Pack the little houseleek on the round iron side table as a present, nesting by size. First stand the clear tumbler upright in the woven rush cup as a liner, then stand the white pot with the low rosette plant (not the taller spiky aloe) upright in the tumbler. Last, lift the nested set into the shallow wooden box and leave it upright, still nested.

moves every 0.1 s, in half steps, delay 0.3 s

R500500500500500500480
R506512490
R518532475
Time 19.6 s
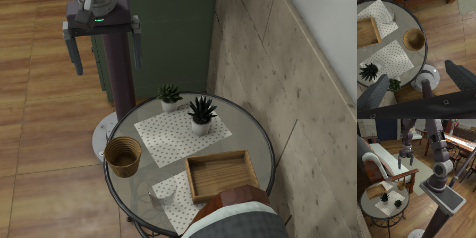C552 R465635390500600500401500483110e465517426

R532554458
R541570444
R546578437
R549582434
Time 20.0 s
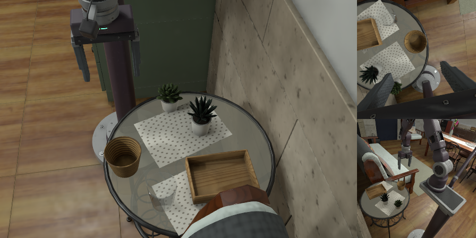C552 R467639387500600500401500483090e467519423

R549584434
R549584434
R549582434
R549584434
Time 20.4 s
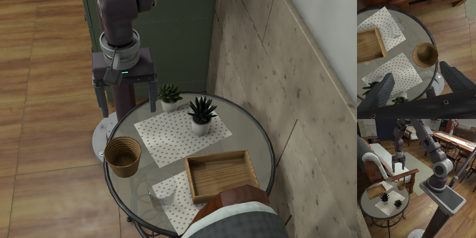C552 R477657373500600501401500483090e475539408

R548582436
R545578440
R536568449
R527554461
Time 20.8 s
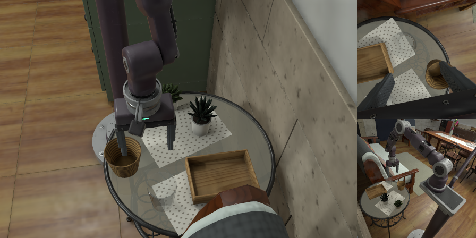C552 R486672361500600501401500483090e480554401

R516532475
R508514489
hold
hold
